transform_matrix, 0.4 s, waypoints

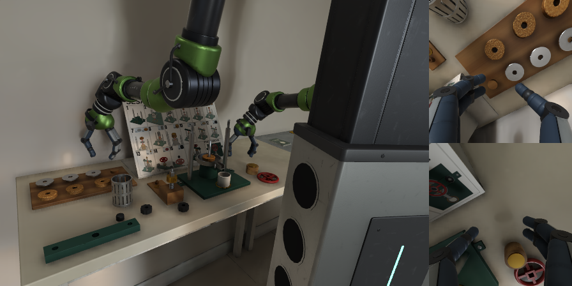R 558 9 877, 14 1 -99, 10 -100 0, 76, tips 0 -47 146, 12 46 147, -12 46 147. L 437 530 916, -2 -2 -100, 20 98 -3, 50, tips 0 34 146, 12 -33 147, -12 -33 147. Base. Camera -403 313 1242, 93 -18 -31, -17 -98 8
right matrix: 0.985 0.100 0.139 0.558 0.098 -0.995 0.015 0.009 0.140 -0.001 -0.990 0.877; gripper: 0.076; thumb: 0.000 -0.047 0.146; index: 0.012 0.046 0.147; middle: -0.012 0.046 0.147
left matrix: -0.980 0.200 -0.017 0.437 0.201 0.979 -0.024 0.530 0.012 -0.027 -1.000 0.916; gripper: 0.050; thumb: 0.000 0.034 0.146; index: 0.012 -0.033 0.147; middle: -0.012 -0.033 0.147
base: 0.000 0.000 0.000

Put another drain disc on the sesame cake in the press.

right matrix: 0.985 0.099 0.139 0.558 0.098 -0.995 0.015 0.009 0.140 -0.001 -0.990 0.877; index: 0.012 0.047 0.147; middle: -0.012 0.047 0.147
left matrix: -0.986 0.167 0.001 0.438 0.167 0.986 -0.003 0.566 -0.001 -0.003 -1.000 0.865; thumb: 0.000 0.035 0.146
